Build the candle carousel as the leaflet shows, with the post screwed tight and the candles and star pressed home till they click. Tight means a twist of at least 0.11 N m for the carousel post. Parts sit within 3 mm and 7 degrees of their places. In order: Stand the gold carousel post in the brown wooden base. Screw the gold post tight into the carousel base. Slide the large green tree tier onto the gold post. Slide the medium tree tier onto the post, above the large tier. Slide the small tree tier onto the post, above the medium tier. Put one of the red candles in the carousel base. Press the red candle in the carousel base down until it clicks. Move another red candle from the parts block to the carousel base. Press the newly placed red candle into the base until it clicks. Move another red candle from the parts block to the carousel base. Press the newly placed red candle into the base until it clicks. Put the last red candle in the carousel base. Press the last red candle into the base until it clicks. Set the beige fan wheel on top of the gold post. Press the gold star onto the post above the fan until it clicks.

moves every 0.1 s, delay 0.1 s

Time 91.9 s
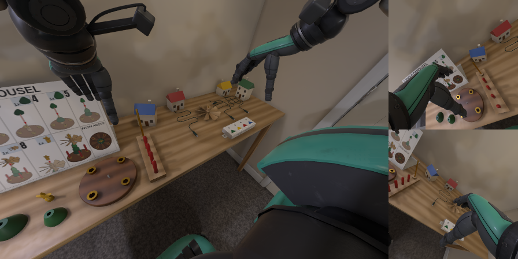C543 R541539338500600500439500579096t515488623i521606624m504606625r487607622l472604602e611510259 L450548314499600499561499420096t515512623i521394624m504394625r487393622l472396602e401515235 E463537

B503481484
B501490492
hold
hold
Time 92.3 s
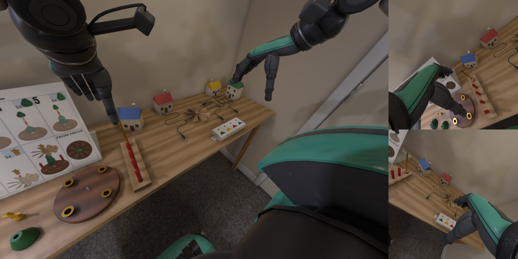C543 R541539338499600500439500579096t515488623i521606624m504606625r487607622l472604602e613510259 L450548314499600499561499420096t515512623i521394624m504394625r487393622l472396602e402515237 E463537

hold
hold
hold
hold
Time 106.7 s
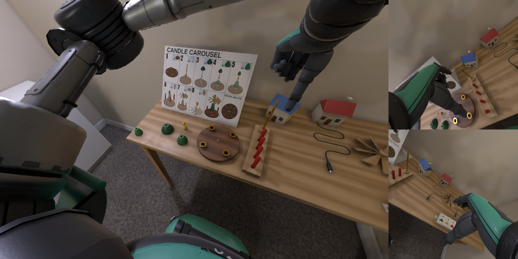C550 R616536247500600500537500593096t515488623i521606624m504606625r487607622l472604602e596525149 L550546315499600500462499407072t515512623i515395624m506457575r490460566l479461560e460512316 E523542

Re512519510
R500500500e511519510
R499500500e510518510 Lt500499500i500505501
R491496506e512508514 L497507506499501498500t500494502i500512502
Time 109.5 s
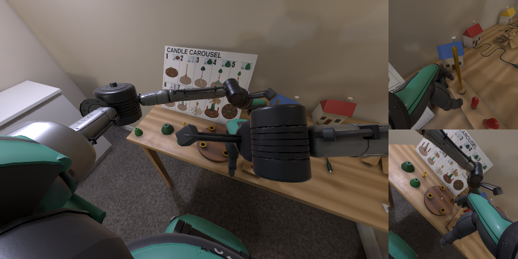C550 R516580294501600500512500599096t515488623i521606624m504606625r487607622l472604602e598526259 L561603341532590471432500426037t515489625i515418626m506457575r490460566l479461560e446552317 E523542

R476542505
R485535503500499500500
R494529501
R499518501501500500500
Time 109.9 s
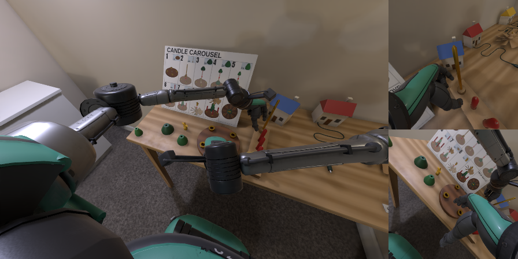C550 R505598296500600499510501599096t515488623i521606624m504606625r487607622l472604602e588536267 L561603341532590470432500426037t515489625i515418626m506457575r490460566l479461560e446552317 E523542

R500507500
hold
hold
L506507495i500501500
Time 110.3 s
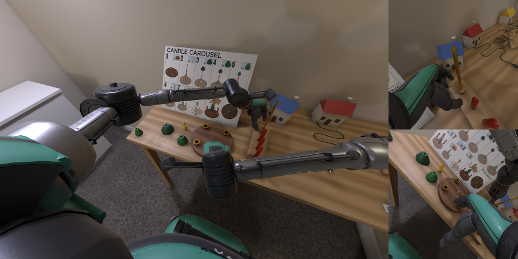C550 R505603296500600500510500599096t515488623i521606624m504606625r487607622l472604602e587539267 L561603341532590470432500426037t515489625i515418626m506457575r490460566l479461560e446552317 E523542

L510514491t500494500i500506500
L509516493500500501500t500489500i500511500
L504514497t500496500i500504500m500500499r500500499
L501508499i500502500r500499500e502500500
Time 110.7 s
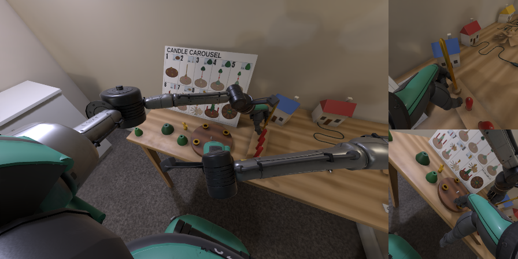C550 R505603296500600500510500599096t515488623i521606624m504606625r487607622l472604602e587539267 L564609338532590470432499426026t515482625i515425626m506457575r490460566l479461560e450555316 E523542

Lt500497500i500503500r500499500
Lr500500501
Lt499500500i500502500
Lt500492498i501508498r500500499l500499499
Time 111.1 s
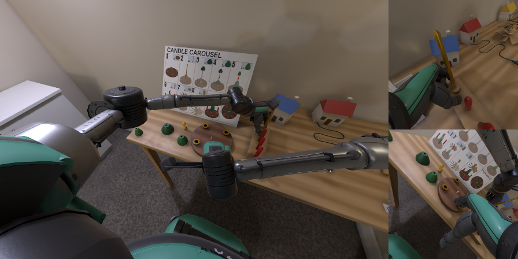C550 R505603296500600500510500599096t515488623i521606624m504606625r487607622l472604602e587539267 L564610338532590470432500426024t516481625i515427626m506457574r490459566l479461560e450554317 E523542

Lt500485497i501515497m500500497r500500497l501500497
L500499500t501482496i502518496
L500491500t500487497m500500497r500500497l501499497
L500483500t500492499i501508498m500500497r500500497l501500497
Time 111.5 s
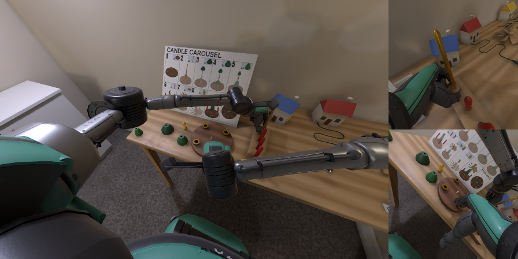C550 R505603296500600500510500599096t515488623i521606624m504606625r487607622l472604602e587539267 L564610338531590470432499426011t516472623i516436624m506457571r490460564l479461557e450554316 E523542

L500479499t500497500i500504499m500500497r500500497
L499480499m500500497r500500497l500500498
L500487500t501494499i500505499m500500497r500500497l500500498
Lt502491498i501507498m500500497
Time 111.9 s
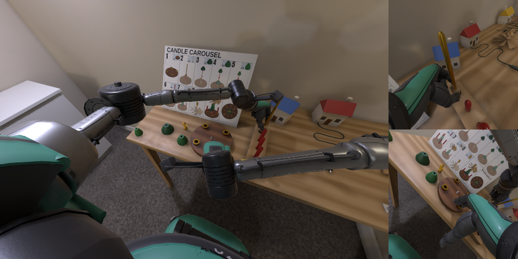C550 R505603296500600500510500599096t515488623i521606624m504606625r487607622l472604602e587539267 L564602338532590471432500426012t515473624i516436624m506457568r490460561l479461554e449551317 E523542

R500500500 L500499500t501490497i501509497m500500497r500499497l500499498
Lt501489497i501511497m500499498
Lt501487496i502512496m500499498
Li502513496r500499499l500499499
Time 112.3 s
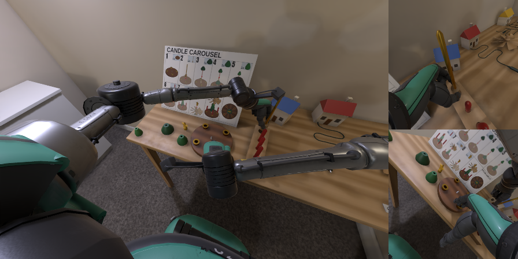C550 R505603296500600500510500599096t515488623i521606624m504606625r487607622l472604602e587539267 L564601338532590470432500426011t516472624i515436624m506456564r490459557l479460552e449551317 E523542

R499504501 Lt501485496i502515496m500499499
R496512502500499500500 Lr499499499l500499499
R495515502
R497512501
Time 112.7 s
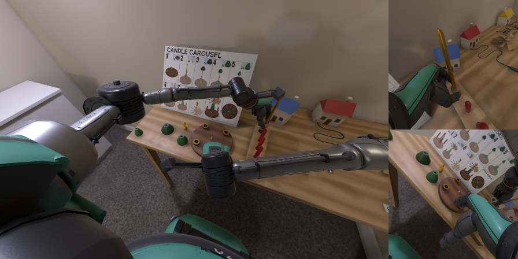C550 R504605297500600500509500600096t515488623i521606624m504606625r487607622l472604602e586540267 L564601338532590470432500426011t515471624i515436625m506455563r490458557l478459551e449551318 E523542

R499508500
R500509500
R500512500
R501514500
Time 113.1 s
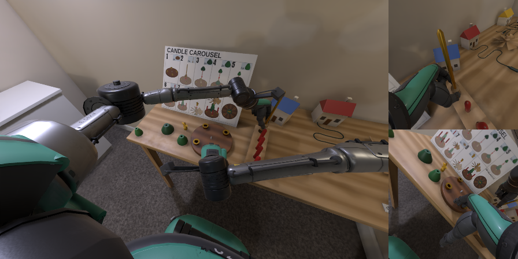C550 R503608298501600502509498600096t515488623i521606624m504606625r487608621l472604602e585542269 L564601338532590471432500426011t515471624i515436625m506455563r490458556l478458551e449551318 E523542

R501514501496499502500
Rr502497502
hold
Rr503497502
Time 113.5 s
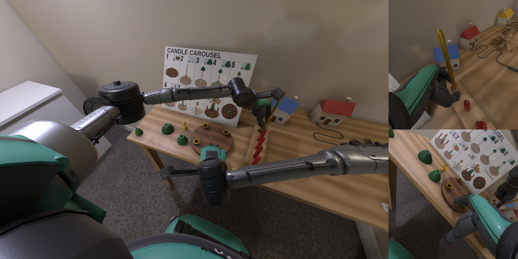C550 R503609298502600505509494599096t515488623i521606624m504606625r486609620l472604602e584543269 L564601339532590471432500426011t515471624i515436625m506455563r490458556l478458551e449551318 E523542

Rr503496502
Rr503496503
hold
Rr503496503
Rr503495502
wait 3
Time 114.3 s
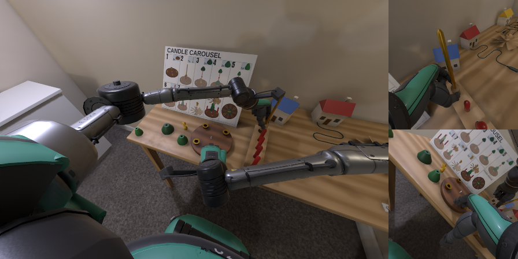C550 R503609298502600506510494599096t515488623i521606624m504606625r487608622l472604602e584543269 L564601339532590471432500426011t515471624i515436625m506455563r490458556l478458551e449551318 E523542

Rr504495502
hold
hold
hold
hold
Rr504494502
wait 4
L497494503499499500500
L492481505499497500500
L486466508500495500500
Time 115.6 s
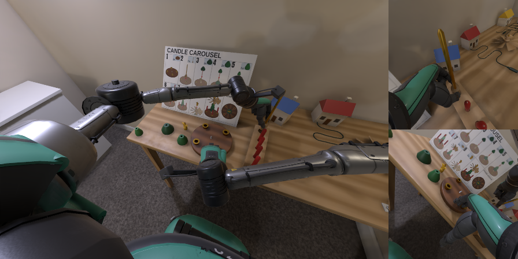C550 R503609298502600506510494599096t515488623i521606624m504606625r488607622l472604602e584543269 L563599339532590471433499425011t515471624i515436625m506455563r490458556l478458551e448551318 E523542

L481454509500494500500e481477504
L478447510499493500500e479474503
Rr503494501 L478446510499492500500e481475502
L478446510499492500500e483476501
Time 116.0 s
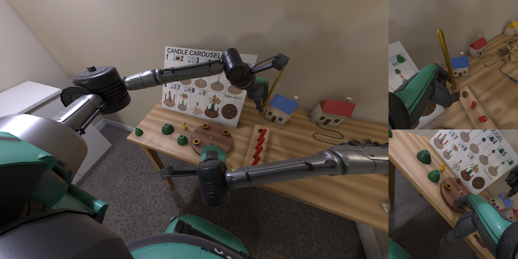C550 R503609298502600506510494599096t515488623i521606624m504606625r488607622l472604602e584543269 L555578342535590474441500419011t515471624i515436625m506455563r490458556l478458551e440542320 E523542

L478446510499493501500e484476499
L477446509499492500500e486476498
Rr503494503 L475448508499491500500
Rr503494503 L472460505499490500500
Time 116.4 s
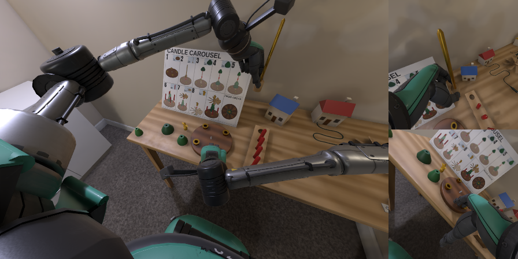C550 R503609298502600506510494599096t515488623i521606624m504606625r488607620l472604602e584543269 L545554345539590478452500412011t515471624i515436625m506455563r490458556l478458551e433532320 E523542

L469475501499489500500
Rr503493503 L468498497499488501500
L470522491499488501500
Rr503493503 L473542487499489500500
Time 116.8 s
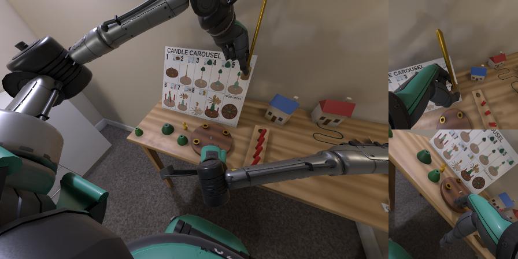C550 R503609298502600506510494599096t515488623i521606624m504606625r487607621l472604602e584543269 L532547344542590485468499405011t515471624i515436625m506455563r490458556l478458551e424527317 E523542

L476551486499490500500e474515489
L479554486499491500500t502489498i502513496r500499499e477514489
L481555486499492500500t501494499i501508498e481516489
Rr503492503 L482554486499492500500t501496499i501506498r500499500e485518490
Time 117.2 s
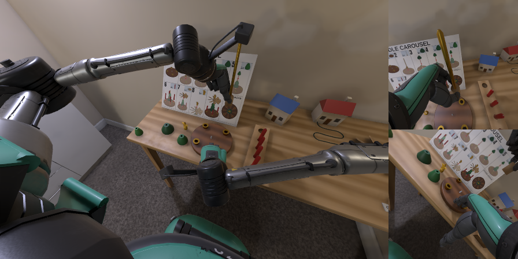C550 R503609298502600506510494599096t515488623i521606624m504606625r487607621l472604602e584543269 L522568337544589491483498402011t515472624i515436625m506455563r490458556l478458551e412533312 E523542

L482552486499492500500t501495499l500500501e487517490
L484548488499493500500e489517491
L489539493500495500500m500500501e494513494
L494533496
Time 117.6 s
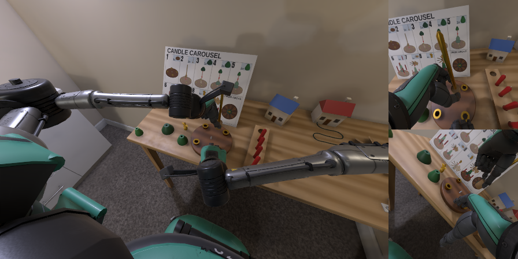C550 R503609298502600506510494599096t515488623i521606624m504606625r487607622l472604602e584543269 L514590330545589495494498400013t516473624i515436625m506455563r490457556l478458551e406541308 E523542

L497527500499499501500t501492499i501506499l501500500
Rr504492502 L499519502
L500509502
L500503502500500500500
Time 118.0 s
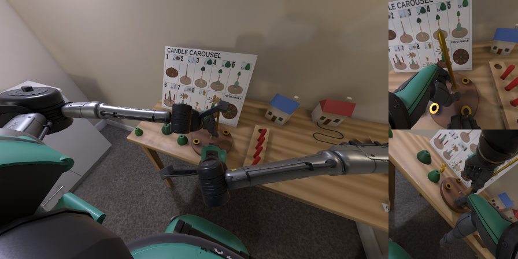C550 R503609298502600506510494599096t515488623i521606624m504606625r487607622l472604602e584543269 L513599329545589495495497400012t516472624i515435625m506455563r490457556l478458551e405545307 E523542

hold
hold
hold
hold
L500501504
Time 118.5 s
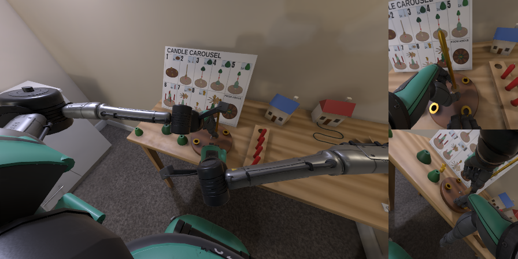C550 R503609298502600506510494599096t515488623i521606624m504606625r488607621l472604602e584543269 L513600329545589496495498400012t516472625i515435625m506455563r490457556l478458551e405546307 E523542

hold
Rr503493503
hold
hold
R501503500 L497502504t500494498i501508498
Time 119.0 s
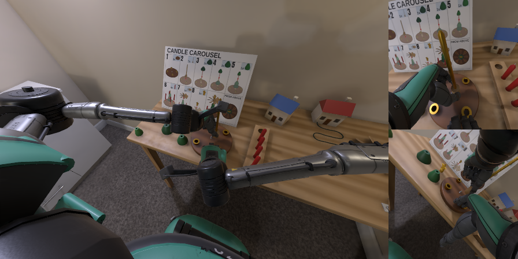C550 R503609298502600506510494599096t515488623i521606624m504606625r488607622l472604602e584543269 L513600330545589496495498400012t516472625i515435625m506455563r490457556l478458551e405546307 E523542

R500494501 L493502506500500499500
R494492504494499503500 L491501506
R488495505r501497500 L491500504
R489501504498500501500r498504498e491500505 L494500501i501508498
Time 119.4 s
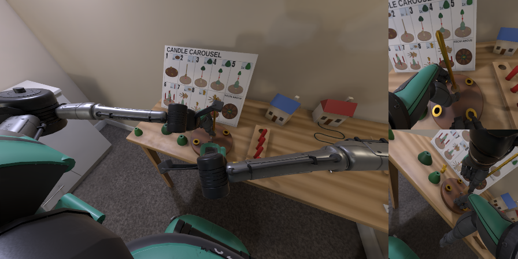C550 R502606298500600501509499600096t515488623i521606624m504606625r491600624l472604602e584542268 L510600331546589496495498400012t515472624i515436625m506455563r490457556l478458551e403545304 E523542

R494507502r497506497e493501503 L498500500501500500500t501491498i501510497
R498509502r497506498 Lt502489497i502512496m500500499
R499509501 Lt501487497i502513496
R500509500 Lt501485496i502514495
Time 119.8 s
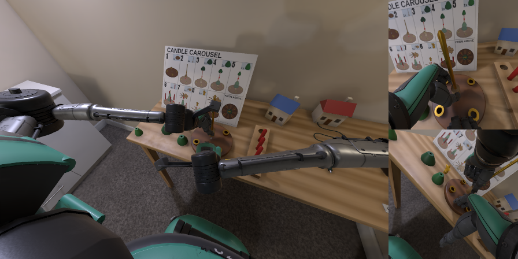C550 R499609299500600499509501600096t515488623i521606624m504606625r488606622l472604602e581543270 L509600331546589497495499400012t516472624i515437625m507455563r490457556l478458551e402545303 E523542

R500508499 Lt501484495i502515495
hold
hold
hold
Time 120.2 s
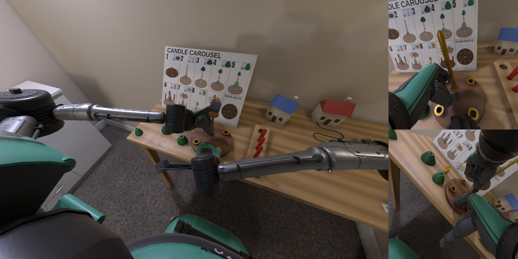C550 R499610300500600502509498600096t515488623i521606624m504607624r487607622l472604602e581544270 L509600331546589497495499400011t515472624i515437625m507455563r490457556l478458551e402545304 E523542

Rm501499502 L500500501
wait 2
L500500500
hold
L500500500
hold
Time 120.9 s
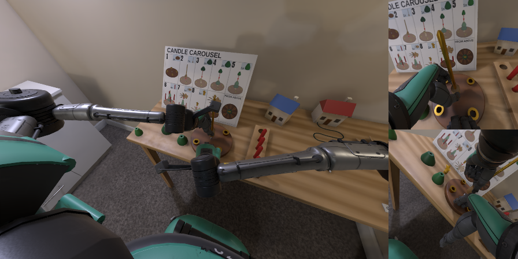C550 R499610300500600502509498600096t515488623i521606624m504606625r487607622l472604602e581544270 L509600331546589497495499400011t515472624i515437625m507455563r490457556l478458551e402545303 E523542

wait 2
L499504501
Rm501499502 L499508501
L500510501
L500510501
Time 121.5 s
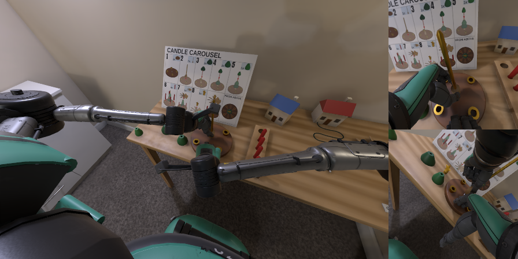C550 R499610300500600503509497600096t515488623i521606624m504606625r487607622l472604602e581544270 L509602331545589497495499400011t515472624i515437625m507455563r490457556l478458551e402545303 E523542

L500510501
L500509501499501500500
L500506502499510500500
L500503502500521501500
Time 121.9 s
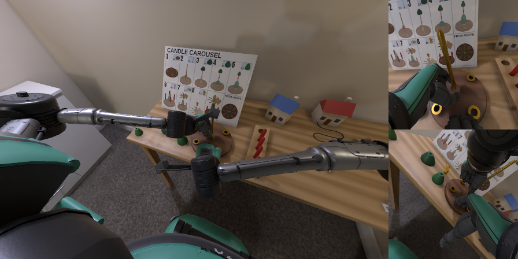C550 R499610300500600503509497600096t515488623i521606624m504606626r487607622l472604602e581544270 L509606331546589495493498400011t515472624i515437625m507455563r490457556l478458551e402547303 E523542

L501503503500529501500e491486496
Rm501499501 L501504503499533501500
L501503503499533500500e501485503
L502503502500530500500
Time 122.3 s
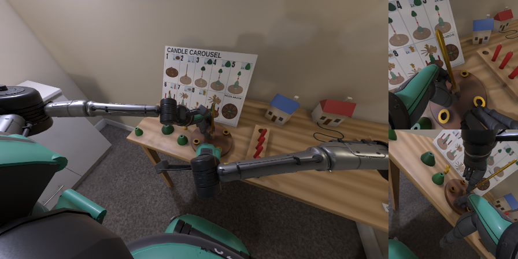C550 R499610300500600503509497600096t515488623i521606624m504607626r487607622l472604602e581544270 L509606331539589476452498413011t516471624i515437625m507455563r490457556l478458551e399542302 E523542

L502503502500528500500
L502503502500529500500
L502503502500531500500e515511510
L502503502499534500500
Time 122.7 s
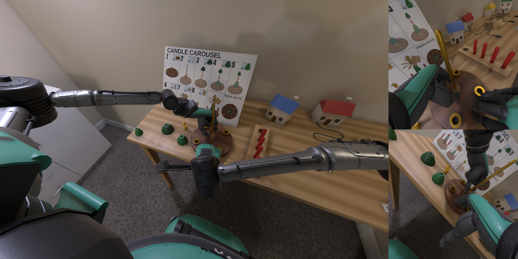C550 R499610300500600503509497600096t515488623i521606624m504607625r487607622l472604602e581544270 L510606332526589463419498441011t516472624i515437625m507455562r490457556l478458551e402538305 E523542

L503503501499538500500
L504502501499542499500
L504502500499545499500
L503502499500546500500
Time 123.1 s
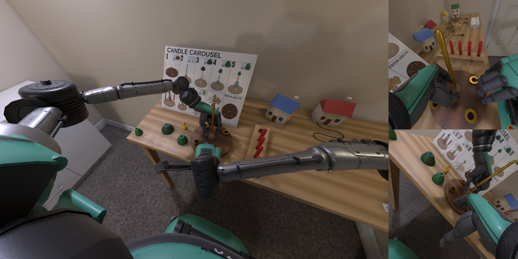C550 R499610300500600503509497600096t515488623i521606624m504607625r487607622l472604602e581544270 L510606332502589454400499494011t517472624i515437625m507455562r490457556l478458551e414545311 E523542

L503502498500547500500
L503502498500547500500
L502502497500546500500e561495508
Rm501499501 L502502496500546501500
